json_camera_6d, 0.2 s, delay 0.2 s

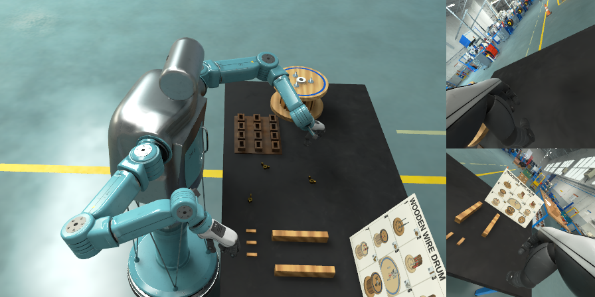R 0 296 1209, -2 72 70, 96 21 -19, 26, tips 16 18 124, 15 75 125, 6 43 74. L 381 -25 1791, -2 71 70, -75 45 -49, 20, tips 16 -22 107, 17 -71 108, 6 -44 74. Base. Camera 2157, 2 -72 -69
{"right": {"position": [0.000, 0.296, 1.209], "rotation": [0.283, -0.665, 0.691, 0.959, 0.210, -0.190], "gripper": 0.026, "thumb": [0.016, 0.018, 0.124], "index": [0.015, 0.075, 0.125], "middle": [0.006, 0.043, 0.074]}, "left": {"position": [0.381, -0.025, 1.791], "rotation": [0.662, 0.536, -0.524, -0.749, 0.451, -0.485], "gripper": 0.020, "thumb": [0.016, -0.022, 0.107], "index": [0.017, -0.071, 0.108], "middle": [0.006, -0.044, 0.074]}, "base": [0.000, 0.000, 0.000]}

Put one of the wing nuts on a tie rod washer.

{"right": {"position": [0.000, 0.296, 1.210], "rotation": [0.283, -0.665, 0.691, 0.959, 0.210, -0.190], "gripper": 0.025, "thumb": [0.015, 0.018, 0.124], "index": [0.015, 0.075, 0.125], "middle": [0.006, 0.043, 0.074]}, "left": {"position": [0.371, 0.069, 1.745], "rotation": [0.610, 0.560, -0.561, -0.792, 0.414, -0.449], "gripper": 0.020, "thumb": [0.016, -0.022, 0.107], "index": [0.017, -0.071, 0.108], "middle": [0.006, -0.044, 0.074]}, "base": [0.000, 0.000, 0.000]}
